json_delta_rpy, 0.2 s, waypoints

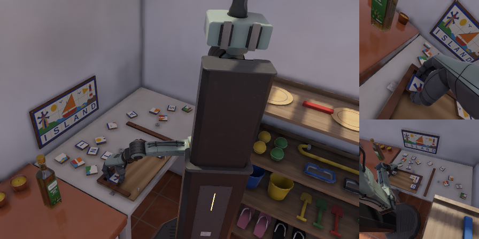R 50 448 37, 0 0 -100, 47 88 0, 51, tips 20 21 148, 30 91 150, 8 91 150, -13 52 67. Base. Camera -949 225 1145, 81 -6 -59, -1 -100 8

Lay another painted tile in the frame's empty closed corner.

{"arm": {"position": {"x": -1.3, "y": 1.7, "z": -6.1}, "grip": 0.32, "thumb": {"thumb_x": 0.0, "thumb_y": 3.0, "thumb_z": 0.0}, "index": {"index_x": 0.0, "index_y": -2.0, "index_z": 0.0}, "middle": {"middle_x": 0.0, "middle_y": -2.0, "middle_z": 0.0}, "ring": {"ring_x": 0.0, "ring_y": 0.0, "ring_z": -0.1}}}
